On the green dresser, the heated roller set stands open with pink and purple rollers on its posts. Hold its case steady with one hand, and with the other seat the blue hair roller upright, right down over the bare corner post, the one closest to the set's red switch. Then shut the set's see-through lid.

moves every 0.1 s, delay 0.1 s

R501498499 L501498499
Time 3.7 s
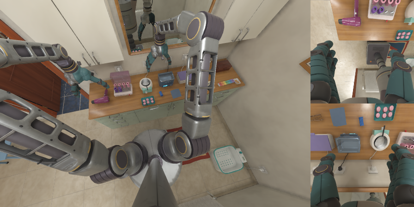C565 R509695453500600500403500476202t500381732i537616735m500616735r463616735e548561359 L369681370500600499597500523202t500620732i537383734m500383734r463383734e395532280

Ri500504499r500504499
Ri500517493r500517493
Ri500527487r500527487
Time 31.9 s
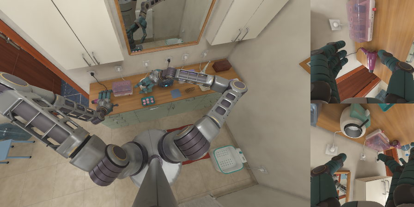C565 R480715425443571541442501418120t500425732i537664707m500573734r463661709e631645344 L381739377488561578509579439119t500575732i537428735m500428735r463428735e361578302

hold
hold
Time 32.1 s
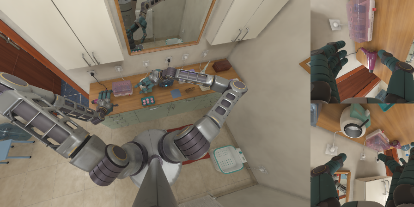C565 R480715425443571541442501418120t500425732i537664707m500573734r463661709e631645344 L381739377488561578509579439119t500575732i537428735m500428735r463428735e361578302

hold
hold
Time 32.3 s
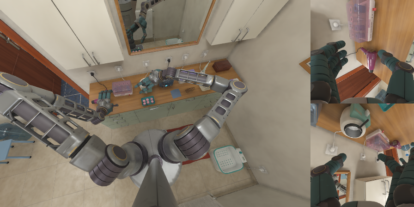C565 R480715425443571541442501418120t500425732i537664707m500573734r463661709e631645344 L381739377488561578509579439119t500575732i537428735m500428735r463428735e361578302

hold
hold
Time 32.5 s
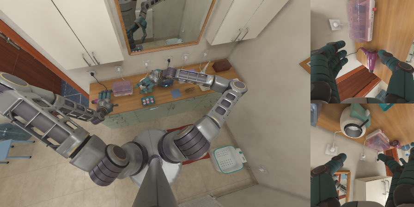C565 R480715425443571541442501418120t500425732i537664707m500573734r463661709e631645344 L381739377488561578509579439119t500575732i537428735m500428735r463428735e361578302

hold
hold
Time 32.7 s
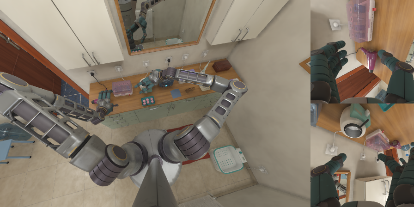C565 R480715425443571541442501418120t500425732i537664707m500573734r463661709e631645344 L381739377488561578509579439119t500575732i537428735m500428735r463428735e361578302

done
